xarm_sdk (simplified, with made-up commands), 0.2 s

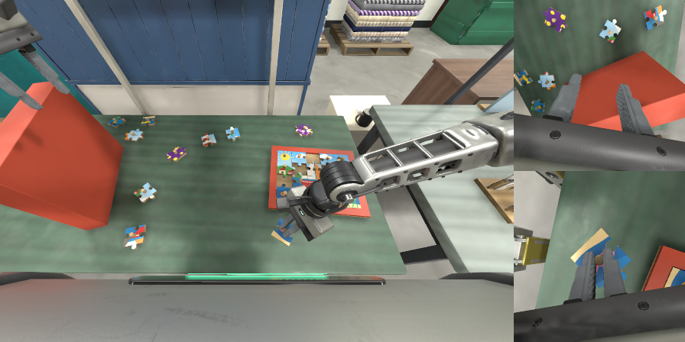R 227 -77 74, -18 36 -91, 89 45 0, 10. L 410 400 345, 0 0 -100, -93 38 0, 44. Base. Head 0 57. Camera 110 0 538, 55 0 -84, 0 -100 0
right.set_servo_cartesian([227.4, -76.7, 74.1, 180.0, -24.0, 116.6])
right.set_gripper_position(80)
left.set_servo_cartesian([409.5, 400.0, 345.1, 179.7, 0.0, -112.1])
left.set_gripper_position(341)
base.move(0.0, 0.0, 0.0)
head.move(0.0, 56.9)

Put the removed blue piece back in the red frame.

right.set_servo_cartesian([245.8, -105.5, 92.1, 180.0, -24.0, 121.1])
right.set_gripper_position(3)
left.set_servo_cartesian([409.6, 399.8, 345.2, 179.7, 0.0, -112.1])
